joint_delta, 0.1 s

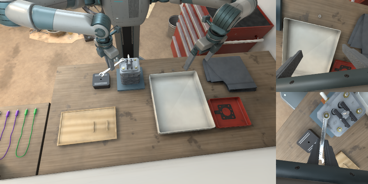R joints 113 34 -101 119 -73 83 -43, 499 -124 184, 1 -1 -100, 82 58 0, 13. L joints 104 54 -84 105 -77 104 -107, 561 330 238, 0 0 -100, -34 94 0, 128. Torso joints 671. Base. Camera 973 -44 813, -43 7 -90, 12 99 2

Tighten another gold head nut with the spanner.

R500499500500500500500487 B500500500
